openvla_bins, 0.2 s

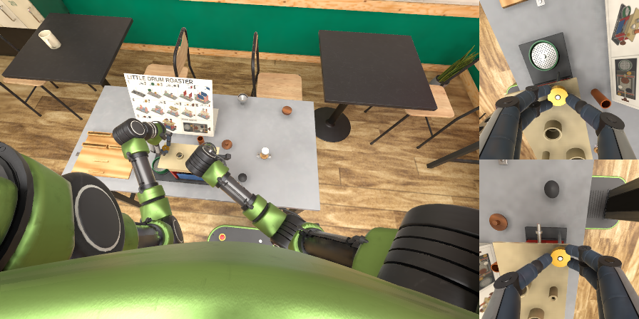R -117 32 837, -1 41 91, 2 91 -41, 19, tips 0 -19 145, 12 17 146, -12 18 146. L -322 -54 875, 0 41 91, 43 -82 37, 19, tips 0 18 144, 12 -20 147, -12 -16 145. Base. Camera 957, 0 -40 -91

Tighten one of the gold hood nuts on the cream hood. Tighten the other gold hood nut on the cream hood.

128 128 128 126 147 167 9 128 128 128 128 128 128 128 128 128 128 128 128 129 144 164 8 128 128 128 128 128 128 128 128 128 128 128 128
